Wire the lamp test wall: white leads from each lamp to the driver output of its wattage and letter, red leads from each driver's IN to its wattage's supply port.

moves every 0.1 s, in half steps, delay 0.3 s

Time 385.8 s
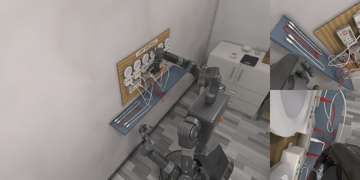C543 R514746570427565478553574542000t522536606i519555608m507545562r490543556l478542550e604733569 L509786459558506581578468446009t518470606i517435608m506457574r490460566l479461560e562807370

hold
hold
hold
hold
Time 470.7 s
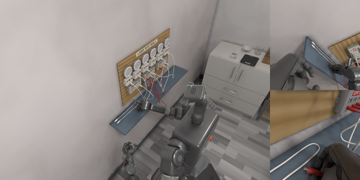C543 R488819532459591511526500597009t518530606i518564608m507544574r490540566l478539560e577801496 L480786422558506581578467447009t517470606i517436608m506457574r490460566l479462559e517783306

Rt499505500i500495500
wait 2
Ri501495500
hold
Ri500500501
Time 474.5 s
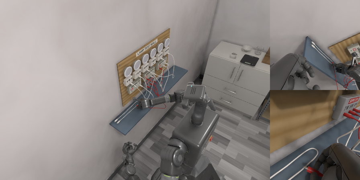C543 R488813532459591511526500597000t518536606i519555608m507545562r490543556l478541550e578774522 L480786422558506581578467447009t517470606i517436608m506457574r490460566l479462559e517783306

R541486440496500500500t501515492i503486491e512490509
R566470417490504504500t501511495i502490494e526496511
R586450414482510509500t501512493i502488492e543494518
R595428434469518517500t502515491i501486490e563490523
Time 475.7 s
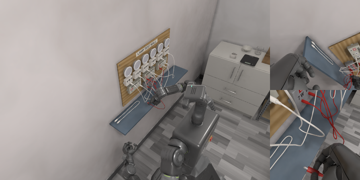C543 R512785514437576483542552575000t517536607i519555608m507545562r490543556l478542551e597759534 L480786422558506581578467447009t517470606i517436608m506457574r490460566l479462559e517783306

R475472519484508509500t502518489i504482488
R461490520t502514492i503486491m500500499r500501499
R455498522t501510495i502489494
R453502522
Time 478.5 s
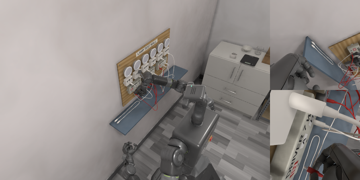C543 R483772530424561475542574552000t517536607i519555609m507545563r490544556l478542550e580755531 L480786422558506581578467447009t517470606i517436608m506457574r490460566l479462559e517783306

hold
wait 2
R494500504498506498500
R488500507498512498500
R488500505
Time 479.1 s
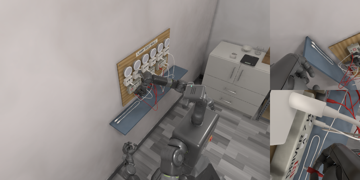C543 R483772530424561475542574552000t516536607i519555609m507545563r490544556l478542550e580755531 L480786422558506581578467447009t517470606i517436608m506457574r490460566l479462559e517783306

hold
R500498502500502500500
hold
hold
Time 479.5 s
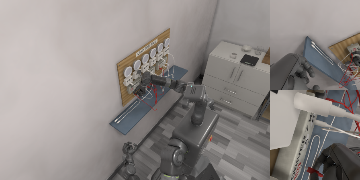C543 R481772531424561479546574549000t516536607i519555609m507545563r490544556l478542550e577754531 L480786422558506581578467447009t517470606i517436608m506457574r490460566l479462559e517783306

R498500504
R496498508
R494498510
R494498510
hold
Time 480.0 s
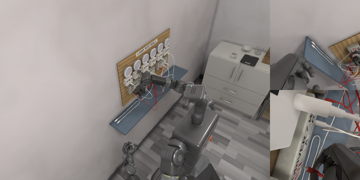C543 R481772531424561479546574549000t516536607i519555609m507545563r490544556l478542550e577754531 L480786422558506581578467447009t517470606i517436608m506457574r490460566l479462559e517783306

Rt503512494i503488493
Rt503514492i503486491
Rt503516491i503484490
Rt504518489i504483488
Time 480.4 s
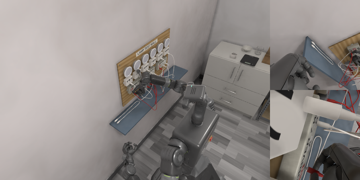C543 R479772532424561479546574549000t516536607i519556609m507545563r490544556l478542550e576754530 L480786422558506581578467447009t517470606i517436608m506457574r490460566l479462559e517783306

R500498504500502500500t504521487i504480485
R500494506502506502500t504522486i504479484
R502494508504510504500
R502492510504512506500
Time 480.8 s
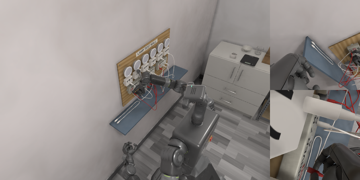C543 R479772532424561479546574549000t516536607i519555609m507545563r490544556l478542550e576754530 L480786422558506581578467447009t517470606i517436608m506457574r490460566l479462559e517783306

R504492510504510506500
hold
hold
hold
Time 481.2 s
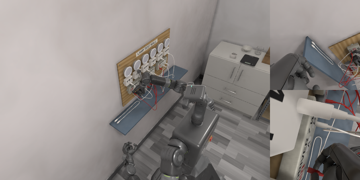C543 R479772533422560484547574548000t515537607i519556609m507545563r490544556l478542550e576754530 L480786422558506581578467447009t517470606i517436608m506457574r490460566l479462559e517783306

R496492510500504500500e494488502
R489490512498506498500
R485490515
R483490517
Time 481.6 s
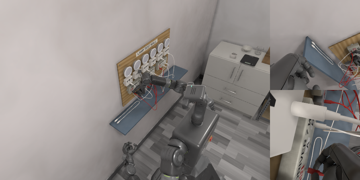C543 R480772533421559486547574547000t515537607i519556609m507545563r490544556l478542550e577755530 L480786422558506581578467447009t517470606i517436608m506457574r490460566l479462559e517783306

R485490517
hold
hold
hold
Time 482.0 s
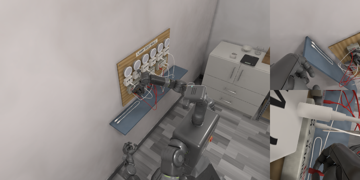C543 R479771534422561487550574545000t513537606i519556610m507545563r490544556l478542550e575753530 L480786422558506581578468447009t517470606i517436608m506457574r490460566l479462559e516783306

hold
hold
R500496500
R506496496
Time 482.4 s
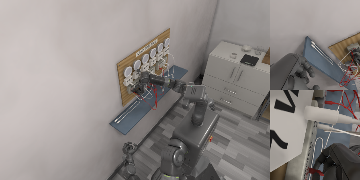C543 R478771535421560487550574545000t513537606i519557610m507545563r490544556l478542550e574753530 L480786422558506581578467447009t517470606i517436608m506457574r490460566l479462559e516783306

R506498496
R506496496
hold
Rt505520487i504479484
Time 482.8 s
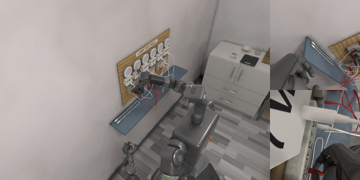C543 R478771535421560487549574546000t514537607i519556610m507545563r490544556l478542550e575753530 L479786422558506581578467447009t517470606i517436608m506457574r490460566l479462559e517783306

Rt506521486i505478483
Rt506519490i504480487m500499501r500499500l501499501
Rt504504505i500496504m500499505r500498503
Rt501478515i497521513m500499506r500497507l501498504
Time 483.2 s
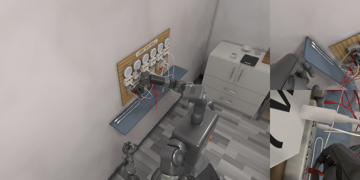C543 R478771534421560487549574546000t515537607i519556610m507545563r490544556l478542550e575753530 L479786422558506581578467447009t517470606i517436608m506457574r490460566l479462559e516783306

Rt500472514i497530512m500498508r500498508l501498505
Rt499465509i498531506m499499507r500499506
Rt499473502i499517501r500500504
R512494501t500481499i500506500l500500502
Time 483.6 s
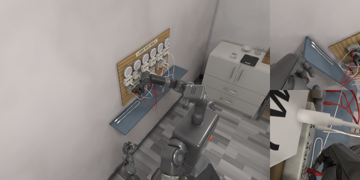C543 R479770534421560487549574546013t516528618i516567620m507544568r490541561l479540553e575753531 L480786422558506581578467447009t517470606i517436608m506457574r490460566l479462559e516783306

R532482497i500500501
R561474483t500497499i500499500l500500502
R586474456t500502500l500500502
R597482428502498500500t500505500e567506517
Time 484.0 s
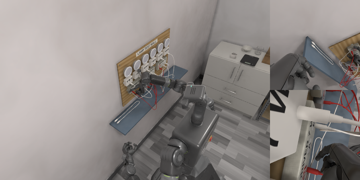C543 R480770534421560487549574546057t515494622i515590624m506543574r490540566l479539557e576753531 L479786422558506581578467447009t517470606i517436608m506457574r490460566l479462559e517783306

R594492410504492500500t499509501e556514508
R568504411508480498500t500508501e530530497
R531516427516462499500t500506501e512532493
R494526444522448499500
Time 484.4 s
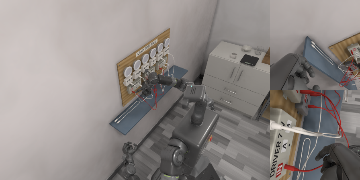C543 R495766524421559488548574547054t515497622i515589624m506543574r490540566l478539559e586754534 L480786422558506581578467447009t517470606i517436608m506457574r490460566l479462559e517783306

R474532451526442499500
R464536450526440499500
R462536450526440499500
R462536452526442499500t499500500
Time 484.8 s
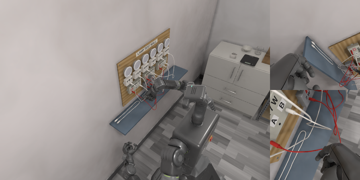C543 R501769510426562475534567566047t515504623i515589624m506543574r490540566l478539559e590759533 L480786422558506581578467447009t517470606i517436608m506457574r490460566l479462559e517783306

R460536454526442501500
R458538458526442501500
R456538464526442501500
R451540470528442499500e472498493
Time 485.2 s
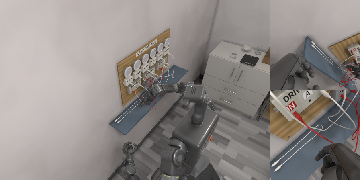C543 R494776500439568460504553584047t515504623i515589624m506543574r490540566l478539559e586761532 L480786422558506581578467447009t517470606i517436608m506457574r490460566l479462559e517783306

R447542474528442501500e470496493
R445542478526442501500
R445544482526442501500
R442544487526442501500
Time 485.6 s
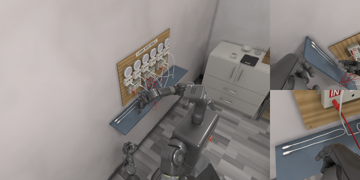C543 R486785492457577452470538588047t514504623i515589624m506543574r490540566l478539559e581762530 L480786422558506581578467447009t517470606i517436608m506457574r490460566l479462559e517783306

R440544491526442501500
R430544503522452501500
R413548518516466501500
R408546532510482500500
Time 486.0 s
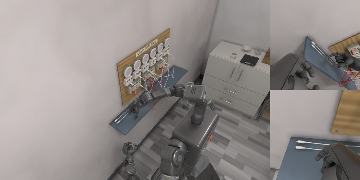C543 R477793489473584453441525577047t514504623i515589624m506543574r490540566l478539559e574762527 L480786422558506581578467447009t517470606i517436608m506457574r490460566l479462559e517783306

R418540536e443496465
R445524532
R473510519500502502500
hold
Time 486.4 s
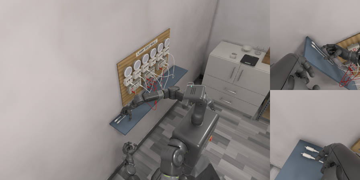C543 R460803492486590458423517561047t514504623i515589624m506543574r490540566l478539559e563762521 L480786422558506581578467447009t517470606i517436608m506457574r490460566l479462559e517783306

R502496502
hold
hold
hold
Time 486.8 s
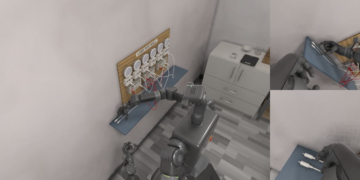C543 R454806495485590458423516561047t514504623i515589624m506543574r490540566l478539559e558762518 L480786422558506581578467447009t517470606i517436608m506457574r490460566l479462559e517783306

R490510490
R483520477500502500500
R479530469
R483528475500504502500
R491530486
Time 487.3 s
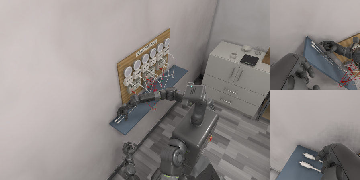C543 R454806495485590458423516562047t514504623i515589624m506543574r490540566l478539559e558762518 L480786422558506581578467447009t517470606i517436608m506457574r490460566l479462559e517783306

R498528494
R514518491
R527506481
R537504472
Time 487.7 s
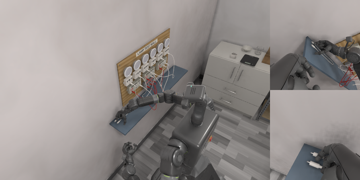C543 R450813489484589458424516563047t514504623i515589624m506543574r490540566l478539559e554765513 L479786422558506581578467447009t517470606i517436608m506457574r490460566l479462559e517783306

R539504470
R541504470i499497501
R541504470e520506511
R539504470i499496501e518504511
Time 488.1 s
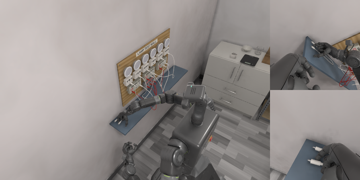C543 R454814486483589459424514563048t514504623i516591623m506543574r490540566l478539559e557767514 L480786422558506581578467447009t517470606i517436608m506457574r490460566l479462559e516783306

R539506470
R539506470i499496500
R537506472
R527506481i499496500
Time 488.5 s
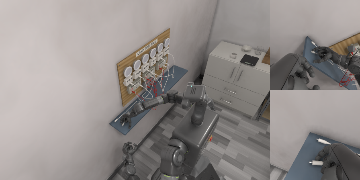C543 R460813481482589459424514563048t514504623i515591624m506543574r490540566l478539559e561769516 L480786422558506581578467447009t517470606i517436608m506457574r490460566l479462559e517783306

hold
hold
hold
R487498521500508498500i500496500
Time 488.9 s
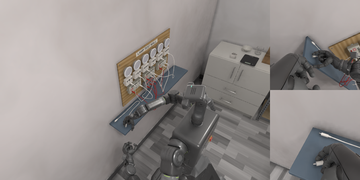C543 R467814475482589459424514563047t514504623i515589624m506543574r490540566l478539559e564771518 L480786422558506581578467447009t517470606i517436608m506457574r490460566l479462559e517783306

R466488543502516500500
R439474573506526504500e464476488
R422464587508532506500i500502500e455468484
R426464583508532506500i500503500
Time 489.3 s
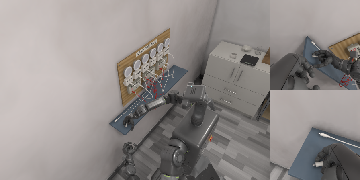C543 R466814476482589459424514564046t514504623i515587624m506543574r490540566l478539559e564770517 L480786422558506581578467447009t517470606i517436608m506457574r490460566l479462559e517783306

R445474564506524506500i500503500
R470484537504514504500
hold
hold
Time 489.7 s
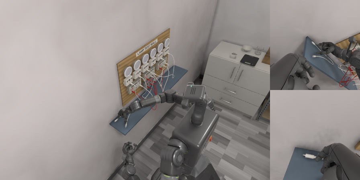C543 R451808492472590468439509579046t514504623i515588624m506543574r490540566l478539559e557766515 L479786422558506581578467447009t517470606i517436608m506457574r490460566l479462559e517783306

R502498502
hold
R494504498
R482516489
R477526483
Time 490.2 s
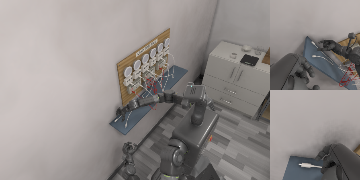C543 R448806495469590470442507581047t514504623i515589624m506543574r490540566l478539559e554765513 L480786422558506581578467447009t517470606i517436608m506457574r490460566l479462559e517783306

R477530483
R482528491
R492528498
R504522496
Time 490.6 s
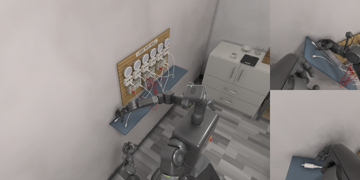C543 R446809494469590470442507581047t514504623i515589624m506543574r490540566l478539559e552765510 L480786422558506581578467447009t517470606i517436608m506457574r490460566l479462559e517783306

R519512489
R529506479e516506511
R533506473
R535504472
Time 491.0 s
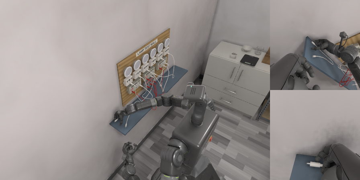C543 R443814492469590471442507581047t514504623i515589624m506543574r490540566l478539559e550768507 L480786422558506581578467447009t517470606i517436608m506457574r490460566l479462559e516783306

R535504474
R527504483498496498500i499496500
R510504498500488498500
R497506516500480498500i499495500
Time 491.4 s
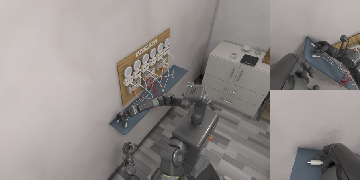C543 R448814488468590471442506581048t514504623i515592624m506543574r490540566l478539559e553769509 L480786422558506581578467447009t517470606i517436608m506457574r490460566l479462559e517783306

R489506526500472500500
R485506529500468500500t501500500
R485504529500472500500
R489504522500480500500t499500500i500505501
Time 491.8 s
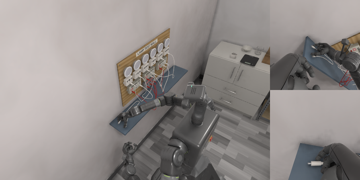C543 R451815487470591470437505577046t514504623i514588623m506543574r490540566l478539559e555769511 L480786422558506581578467447009t517470606i517436608m506457574r490460566l479462559e517783306

R495504514t499500500i500506501
Rt500500499i500507501
Rt501500500i500507500
Ri499507499
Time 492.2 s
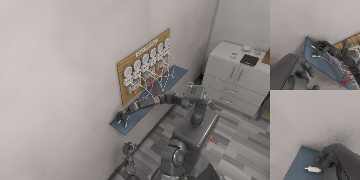C543 R448815491475591466424504565044t515504623i515584624m506543574r490540566l478539559e556767513 L480786422558506581578467447009t517470606i517436608m506457574r490460566l479462559e517783306

R502506504498498498500t501501498i499502495
R498510506500488500500t500506492i499494487e498494504
R494514508502478502500t501511484i501488485e498494502
R490514508504470506500t501512486i501488489e496494500
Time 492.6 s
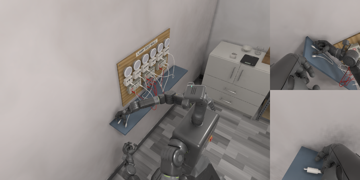C543 R448815491476591465423504564046t515504623i516588624m506543574r490540566l478539559e556767513 L480786422558506581578467447009t517470606i517436608m506457574r490460566l479462559e517783306

R490512506504470506500t501511491i501489495
R494512504502480506500t501509497i501491499
R496510502t501511499
R500508500i501495500
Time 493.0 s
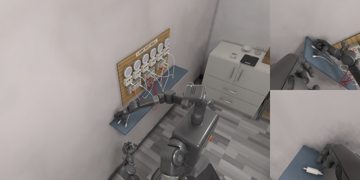C543 R447817492479591464416502554029t516516609i516576609m506543574r490540566l478539559e555766513 L480786422558506581578467447009t517470606i517436608m506457574r490460566l479462559e516783306

R502504502t500502500i500498499
R504504504t499502498i501491496m501500498r500500498l500500499
Rt500509496i503484493m501500497r500500497l501500497
Rt501516493i504480490m500500497r500500497
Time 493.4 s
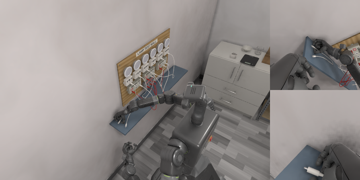C543 R446819493480590463411499546013t518527606i517567608m506543574r490540566l478539559e555767513 L480786422558506581578467447009t517470606i517436608m506457574r490460566l479462559e517783306

Rt501514495i502488495m500500497r500500497l501501497
Rt500497503i498510505m500500502r500500502l500500502
Rt499496503i498511505m500500502r500500502l500500502
Rt499494503i498512505m500501503
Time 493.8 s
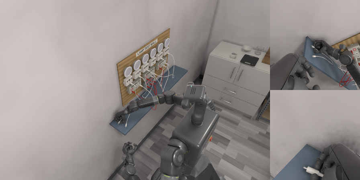C543 R446820493480590462411500546002t518533604i519556603m507543571r490540564l479539557e555767513 L480786422558506581578467447009t517470606i517436608m506457574r490460566l479462559e517783306

R500500502t499495503m500500502r500500501l500500502
Rt499496502m500500502r500500501
R502502502
Rt499497501i499501501
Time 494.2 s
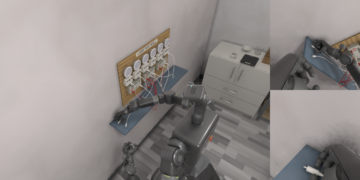C543 R446819493479590463411499547008t518531606i518565608m506543572r490540565l479540558e555767513 L480786422558506581578467447009t517470606i517436608m506457574r490460566l479462559e517783306

hold
hold
R502506500502500502500t499499500i500499500
R504510498504500506500
